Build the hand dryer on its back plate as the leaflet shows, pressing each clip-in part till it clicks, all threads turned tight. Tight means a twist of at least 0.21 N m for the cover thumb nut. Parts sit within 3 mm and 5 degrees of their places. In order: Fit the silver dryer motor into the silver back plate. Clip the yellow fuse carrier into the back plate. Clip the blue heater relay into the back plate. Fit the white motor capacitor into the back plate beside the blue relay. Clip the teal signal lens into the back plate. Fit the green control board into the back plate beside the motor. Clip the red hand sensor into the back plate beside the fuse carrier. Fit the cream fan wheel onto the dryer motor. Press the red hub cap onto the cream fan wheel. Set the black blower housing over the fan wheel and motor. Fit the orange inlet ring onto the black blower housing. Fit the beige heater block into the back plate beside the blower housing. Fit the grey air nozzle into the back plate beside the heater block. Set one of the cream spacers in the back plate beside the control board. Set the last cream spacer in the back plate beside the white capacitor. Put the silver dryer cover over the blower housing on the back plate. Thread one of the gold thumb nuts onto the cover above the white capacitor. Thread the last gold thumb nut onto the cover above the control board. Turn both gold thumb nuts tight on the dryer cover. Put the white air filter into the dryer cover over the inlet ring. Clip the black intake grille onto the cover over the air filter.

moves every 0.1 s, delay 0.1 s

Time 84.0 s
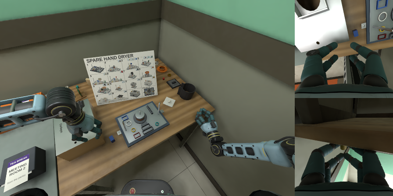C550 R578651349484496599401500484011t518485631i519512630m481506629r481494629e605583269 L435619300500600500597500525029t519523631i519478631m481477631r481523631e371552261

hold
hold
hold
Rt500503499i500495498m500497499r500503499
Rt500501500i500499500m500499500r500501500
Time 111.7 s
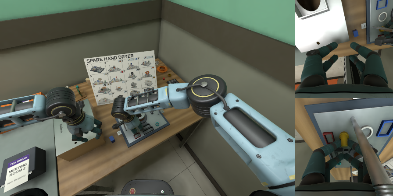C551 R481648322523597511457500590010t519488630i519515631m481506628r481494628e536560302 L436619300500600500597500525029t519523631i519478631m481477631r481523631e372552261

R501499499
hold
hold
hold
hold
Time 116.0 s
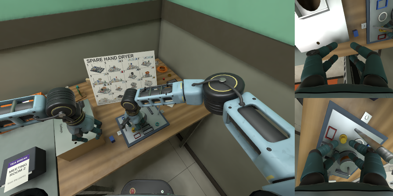C551 R478644324499600500416499554023t519480631i519519631m481519631r481481631e547560304 L436619300500600500597500525029t519523631i519478631m481477631r481523631e372552260

R501499498
Rt500504500i500495500r500504500
Rt500504500i500495500m500495500r500504500
Rt500504500i500495500m500495500r500504500
Rt500504500i500495500m500495500r500504500
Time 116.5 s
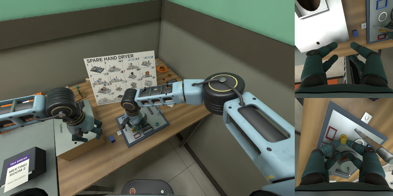C551 R478644324499600500416499554010t519486631i519512631m481513631r481487631e547559304 L436619300500600500597500525029t519523631i519478631m481477631r481523631e372552260

R501500499t500504500i500495500m500495500r500504500
Rt500504500i500495500m500495500r500504500
Rt500504500i500495500m500495500r500504500
R501500499t500504500i500496500m500496500r500504500
R501503499t500504500m500497500r500504500
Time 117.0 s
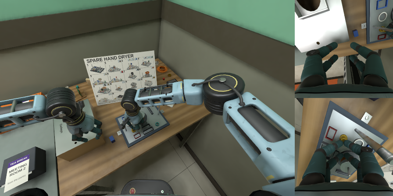C551 R478644324499600500416499554000t519492631i519506631m481506631r481492631e547560304 L436619300500600500597500525029t519523631i519478631m481477631r481523631e372552260

R501506499t500501499i500498499m500498499r500501499
R501508499t500507497i500487494m500488494r500511495
R501508499t500503498i500493497m500493497r500506497
R501510499t500506498i500490496m500491497r500509497
R501511499m500491497
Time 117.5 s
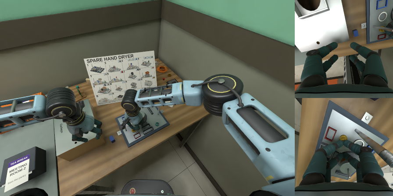C550 R478646324498600500416498554000t518492631i519506631m481505631r481493631e546561304 L436619300500600500597500525029t519523631i519478631m481477631r481523631e371552261

R501512499m500491496
R501513499
hold
hold
R501514499
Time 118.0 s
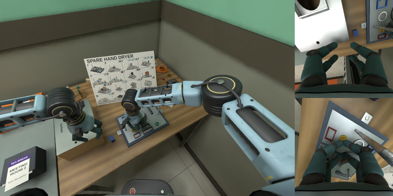C550 R477646325498600499416498554000t518491630i519506631m481505631r481493631e546561304 L435619301500600500597500525029t519523631i519478631m481477631r481523631e371552262

R501515498
R501516498
R501516498501500498500
R501516499
hold
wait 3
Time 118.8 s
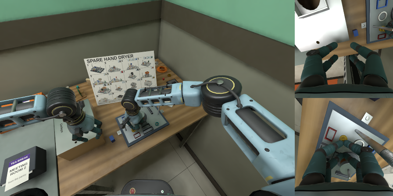C550 R477646325498600499416499554000t518492630i519506631m481505631r481493631e545562305 L435619301500600500597500525029t519523631i519478631m481477631r481523631e371552262

R501517499
R501518499
R501519499
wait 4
R501513499
R501507498
R501501498
R501496498
R501496498
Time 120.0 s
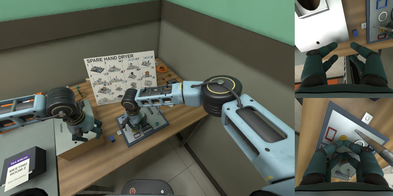C550 R478646324499600499416500554000t518492631i519506631m481505631r481493631e546561304 L435619300500600500597500525029t519523631i519478631m481477631r481523631e371552261

R501496498i500489496r500509496
hold
Rt500506497i500490495m500490495r500510495
Rt500507497i500488494m500489494r500512494
Rt500508497i500487494m500487494r500513494
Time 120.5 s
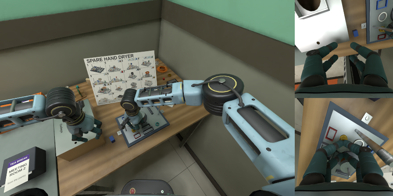C551 R478645323499600500416499554000t518493631i519504631m481505631r481493631e546560304 L436619300500600500597500525029t519523631i519478631m481477631r481523631e372552260

Rt500506497i500490495m500490495r500510495
Rt500498499i500501498m500501498r500500498
Rt500488500i500513500m500513500r500489500
Rt500485500i500518500m500517500r500485500
Rt500488501i500515501
Ri500509500
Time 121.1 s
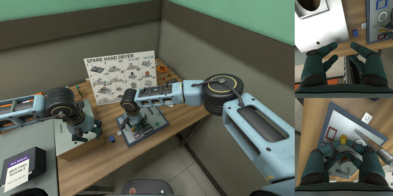C551 R478645323499600500416500554023t518479631i519518631m481518631r481481631e546560304 L436619300500600500597500525029t519523631i519478631m481477631r481523631e372552260

hold
hold
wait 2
R501505499
R501510500
R502513500
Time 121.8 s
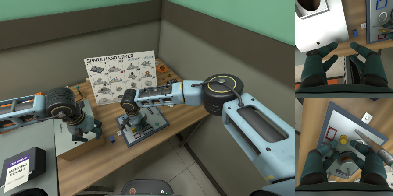C551 R478646324500600500416500554028t518478631i519522631m481522631r481478631e546561303 L436619300500600500597500525029t519523631i519478631m481477631r481523631e372552260

R502512500
hold
R501504499
R501501499
hold
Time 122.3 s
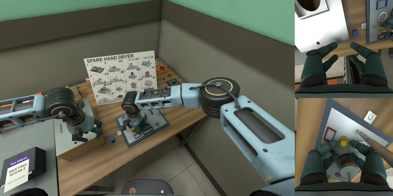C551 R478649324500600500416500554028t518478631i519522631m481522631r481478631e546563303 L436619300500600500597500525029t519523631i519478631m481477631r481523631e372552260

hold
Rt500505500i500495500m500495500r500505500
hold
Rt500505500i500495500m500495500
Rt500505500i500495500m500495500r500505500
Rt500505500i500495500m500495500r500505500
Rt500505500i500495500m500495500
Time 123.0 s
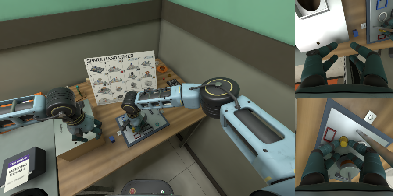C551 R478649324499600500416500554015t518485631i519516631m481516631r481484631e546563303 L436619300500600500597500525029t519523631i519478631m481477631r481523631e372552260

Rt500501500i500499500m500495500r500505500
Rt500501500i500499500m500498500r500502500
Rt500506497i500491496m500494497r500506497
Rt500511495i500484493m500488494r500512494
Rt500514494i500479491m500483492r500517492
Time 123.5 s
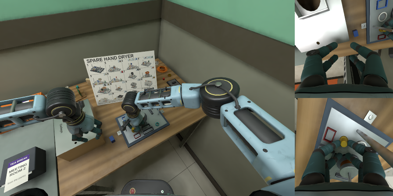C551 R478649324499600500416500554011t518487631i519514631m481509630r481490630e546563303 L436619300500600500597500525029t519523631i519478631m481477631r481523631e372552260

Ri500480491r500513494
Rm500489494
hold
hold
R501498499
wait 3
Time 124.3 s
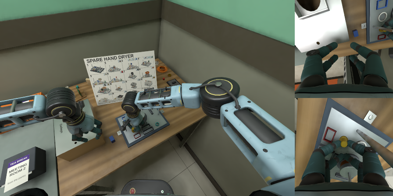C551 R478649324499600500416500554010t518488631i519514631m481505628r481494628e546563303 L436619300500600500597500525029t519523631i519478631m481477631r481523631e372552260

R501499499
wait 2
R501496499
R501492499
R501489499
R501489499
R501492499
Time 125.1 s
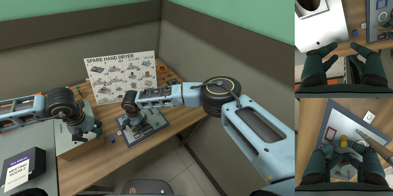C551 R478647324499600500416499554010t518488631i519514631m481505628r481494628e547561303 L436619300500600500597500525029t519523631i519478631m481477631r481523631e372552260

hold
hold
hold
R502502499500500501500
R502505499500500503500
R502507499
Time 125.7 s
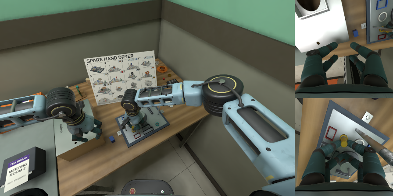C551 R478645324499600500416499554010t518488631i519514631m481505628r481494628e547561303 L436619300500600500597500525029t519523631i519478631m481477631r481523631e372552260

R502508499
R502507499
R501506499500500501500e497501500
R501505499
hold
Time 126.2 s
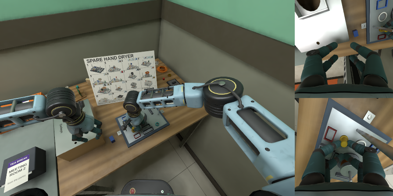C551 R478648324497600500416497554010t518488631i519514631m481505628r481494628e548562303 L436619300500600500597500525029t519523631i519478631m481477631r481523631e371552260

hold
R501500499
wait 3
R501496499
R501491499
R501486499
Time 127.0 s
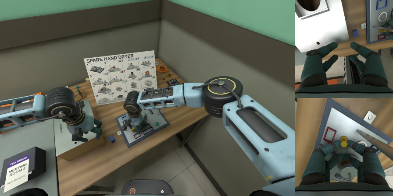C551 R479649324496600500416497554010t518488631i519514631m481505628r481494628e548562303 L436619300500600500597500525029t519523631i519478631m481477631r481523631e372552260

R501483499
R501482499
R501482499
R501487499
R501492499
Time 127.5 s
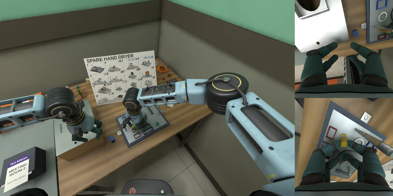C551 R479642324496600500416497554010t518488631i519514631m481505628r481494628e549559304 L436619300500600500597500525029t519523631i519478631m481477631r481523631e372552260

hold
hold
hold
R513495501505497495500
R528492503510494490500
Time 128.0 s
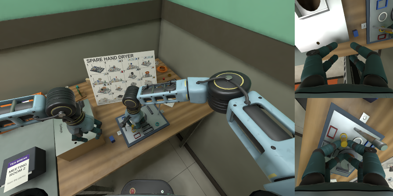C551 R479641324497600501416497554010t518488631i519514631m481505628r481494628e550558304 L436619300500600500597500525029t519523631i519478631m481477631r481523631e372552260

R548491506519490485500e515471503
R562495508527487483500t500512495i500479490
R572498510533485483500
R577500511535484484500
R579501511536484486500e535488496
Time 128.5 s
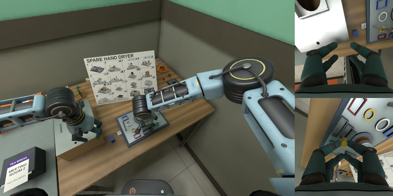C551 R502639329515592536408500538010t518488631i519514631m481505628r481494628e558546304 L436619300500600500597500525029t519523631i519478631m481477631r481523631e371552260

R578501511537483487500e547508494
R578502511538483489500e561528488 Le501497502
R578502511539484491500e573541478
R578503510539484494500e578546466
R577502509539484495500e578543455
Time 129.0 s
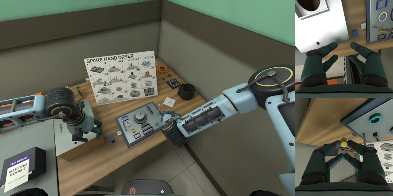C551 R533639335513560579401500516010t518488631i519514631m481505628r481494628e582555298 L436619300500600500597500525029t519523631i519478631m481477631r481523631e371551260

R571503507537485496500e567538451
R562506505532487497500e552533453
R546513502523490498500e533529463
R530518501515493499500e518526474
R516515500e507520485
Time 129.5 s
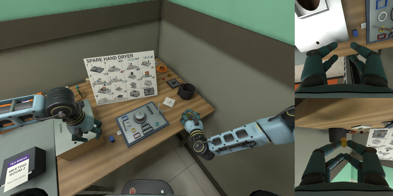C550 R555642339499524597400500500010t518488631i519514631m481505628r481494628e601568283 L435619300500600500597500525029t519523631i519478631m481477631r481523631e371551261

R507509499
hold
hold
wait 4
R499500500
hold
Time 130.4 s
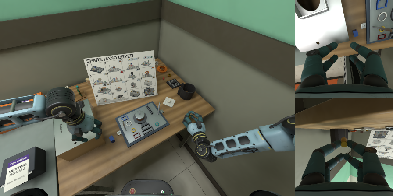C551 R556644339498521598400500498010t518488631i519514631m481505628r481494628e602570281 L435619300500600500597500525029t519523631i519478631m481477631r481523631e371551261

hold
hold
hold
R500506499e499507498
R500511499e499513495
R500515499500500499500e498516494
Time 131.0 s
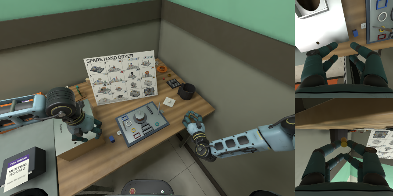C551 R556645339498521598400500498010t518488631i519514631m481505628r481494628e602572280 L435619300500600500597500525029t519523631i519478631m481477631r481523631e371551261

R501514499e498515494
R501510499
R500506499500500500500
R500502499
hold
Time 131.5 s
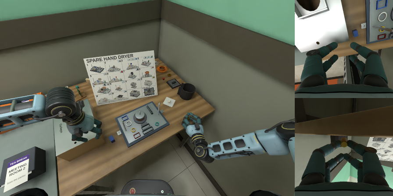C551 R556649339498521598400500498010t518488631i519514631m481505628r481494628e601576279 L435619300500600500597500525029t519523631i519478631m481477631r481523631e371551261

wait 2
R500501499
R500503499e500506496
R500505499e500509494
R501506499e500509494
R501505499e500506496
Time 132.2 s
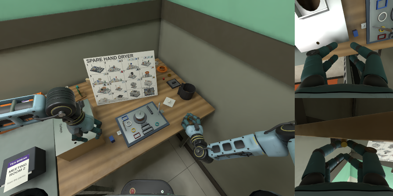C551 R556651339499521598400500498010t518488631i519514631m481505628r481494628e602578277 L435619300500600500597500525029t519523631i519478631m481477631r481523631e371551261

hold
hold
R500500499
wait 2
Rt500506498i500489495m500494497r500506497
Rt501500500i500499500m500499500r500499500
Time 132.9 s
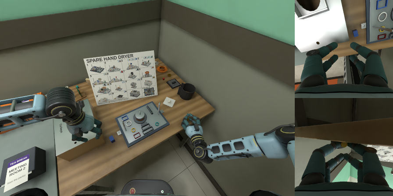C550 R556652339498521598400500498010t518487631i519514631m481505628r481494628e602578277 L435619300500600500597500525029t519523631i519478631m481477631r481523631e371551261

Rt500498500i500502500m500502500r500498500e502503496
Rt500496500i500504500m500504500r500496500
Rt500491500i500509500m500512501r500490501
Rt500491500i500509500m500513502r500488502
Rt500494500i500505500m500512502r500489502
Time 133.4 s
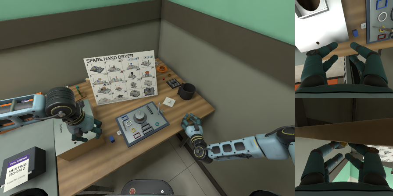C551 R556652339498521598400500498026t519479631i519522631m481515629r481485629e602579276 L435618300500600500597500525029t519523631i519478631m481477631r481523631e371551261

Rt500498500r500493502
Rm500505501r500496501
Rr500497501
Rr500498500
R500499499
Re502502495
R500498499
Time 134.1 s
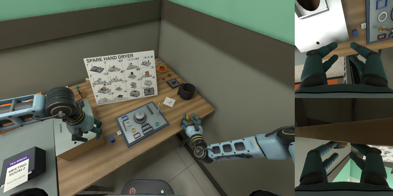C551 R556651339498521598400500498030t519477631i519523631m481523631r481477631e602579275 L435619300500600500597500525029t519523631i519478631m481477631r481523631e371551261

R501496501494500500500e510496489
R501490505482500500500e518481489
R501486509469501499500e524465490
R500483511457500499500e521453497
R499483511450500500500e512448507
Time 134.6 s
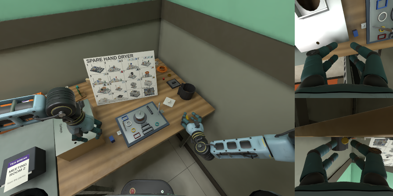C550 R557650341500541591400501500030t519477631i519523631m481523631r481477631e609571272 L435619300500600500597500525029t519523631i519478631m481477631r481523631e371551261

R497485510447499501500
R496487510446500501500e490454527
R496490510445500501500e477464536
R496492510447500501500
R495495509451500501500
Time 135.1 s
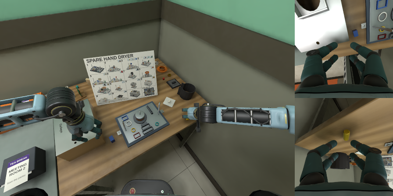C551 R558647344502591542400502500030t519477631i519523631m481523631r481477631e605555282 L435619300500600500597500525029t519523631i519478631m481477631r481523631e371551261

R494498506460499502500
R495499503474499502500
hold
hold
hold
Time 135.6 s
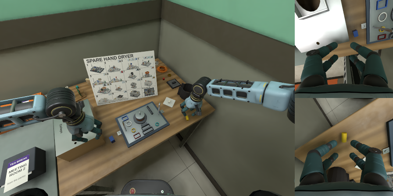C551 R556647345500600501400500498030t519477631i519523631m481523631r481477631e596555290 L435619300500600500597500525029t519523631i519478631m481477631r481523631e371551260

hold
R501509498500502499500
R501518497500504499500
R501525497
R501524498
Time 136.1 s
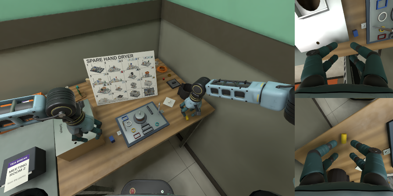C551 R556650345500600500400500500030t519477631i519523631m481523631r481477631e595557291 L435619300500600500597500525029t519523631i519478631m481477631r481523631e371551260

R501517498
R501509499
hold
hold
hold
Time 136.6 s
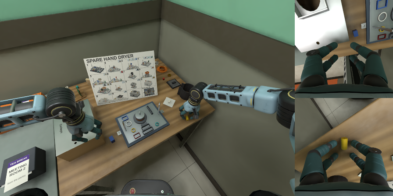C551 R556656345500600500400500502030t519477631i519523631m481523631r481477631e593560291 L435619300500600500597500525029t519523631i519478631m481477631r481523631e371551260

hold
hold
R500500499
hold
R500501499
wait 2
Rt500505500i500495500m500495500r500505500
hold
Rt500505500
Rt500505500i500495500m500495500r500505500
Rt500505500i500495500m500495500r500504500
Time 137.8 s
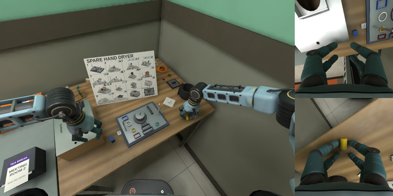C551 R556656345500600500400500502021t519482631i519520631m481519631r481481631e594560291 L435619300500600500597500525029t519523631i519478631m481477631r481523631e371551261

Rt500505500i500495500r500504500
Rt500505500i500495500m500495500r500504500
Rt500505500i500495500m500495500r500504500
Rt500499500i500499500r500504500
Rt500503499i500495498m500497499r500503499
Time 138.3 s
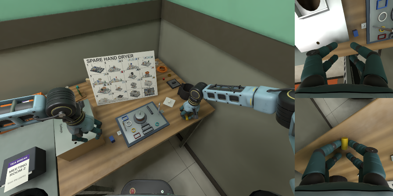C551 R556656345500600500400500502012t519488632i519516632m481512631r481487631e594560292 L435619300500600500597500525029t519523631i519478631m481477631r481523631e371551261

R501500499t500507497i500489496m500492497r500508497
Rt500511495i500483493m500487494r500513494
R501500499t500511495i500483493m500488494r500512494
Rt500511496i500482493m500490495r500510495
hold
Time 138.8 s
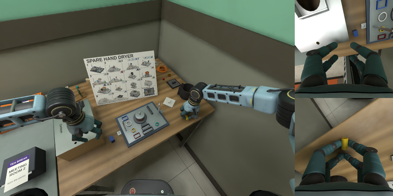C551 R556656345500600500400500502010t519489630i519516631m481505629r481494628e593560291 L435619300500600500597500525029t519523631i519478631m481477631r481523631e371551260

hold
R501486498503500500500
R502474497508500500500
R503467495519498500500
R505470491530497500500
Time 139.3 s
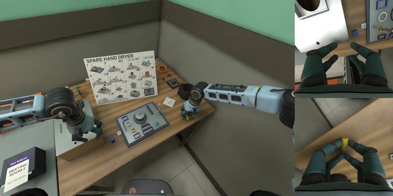C551 R557651345501600505400501502010t519489631i519515631m481505629r481494628e598556288 L435619300500600500597500525029t519523631i519478631m481477631r481523631e371551260

R506475488541495500500
R505478487548494502500
R503479487552493503500
R503479488554493504500
R504479488555493505500
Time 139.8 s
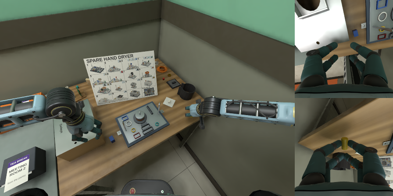C550 R559642343499581558400502495010t519489631i519515631m481505629r481494628e614558269 L435619300500600500597500525029t519523631i519478631m481477631r481523631e371551261

R505479489555493505500
R505480488553493506500e503526480
R504482488550493506500
R502486490542494506500
R501490492532495505500
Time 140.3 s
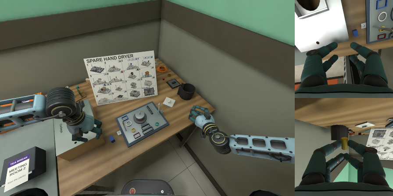C550 R562632340489523597401501488010t519489631i519515631m481505629r481494628e616568260 L435619300500600500597500525029t519523631i519478631m481477631r481523631e371551261

R500494494520496504500
hold
hold
hold
hold
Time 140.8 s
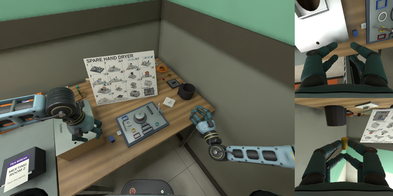C550 R561630338484500599401500484010t519489631i519515631m481505629r481494628e614571262 L435619300500600500597500525029t519523631i519478631m481477631r481523631e371551261

hold
R501510499
R500519499500500499500
R500528499
R500531500
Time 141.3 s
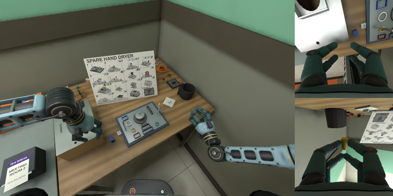C550 R562634339484500599401500484010t519489631i519515631m481505629r481494628e612574263 L435619300500600500597500525029t519523631i519478631m481477631r481523631e371551261

R501532499
R500532499e484519512
R500530499
R500526499
R500518499500501500500
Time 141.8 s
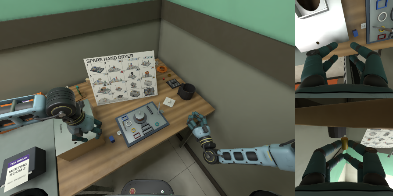C550 R562647339484500599401501484010t519489631i519515631m481505629r481494628e606582267 L435619300500600500597500525029t519523631i519478631m481477631r481523631e371551261

hold
hold
hold
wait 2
R500502499
R500504499
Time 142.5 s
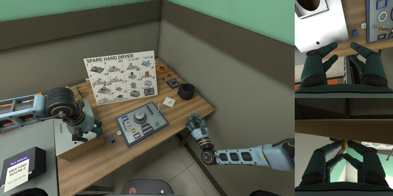C550 R562650338485500599401501485010t519489631i519515631m481505629r481494628e605584268 L435619300500600500597500525029t519523631i519478631m481477631r481523631e371551261

R500506499
R500507499
R500506499
hold
hold
